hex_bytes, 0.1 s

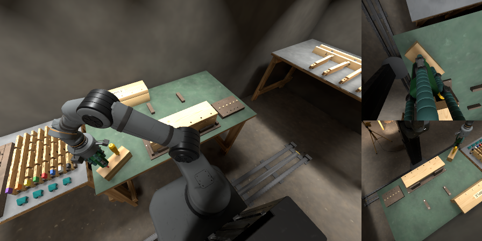R -421 719 300, 0 100 1, -83 0 55, 49. Base. Camera 866, 0 78 62, 100 0 0

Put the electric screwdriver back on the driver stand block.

8018007ED800800800B03800800800
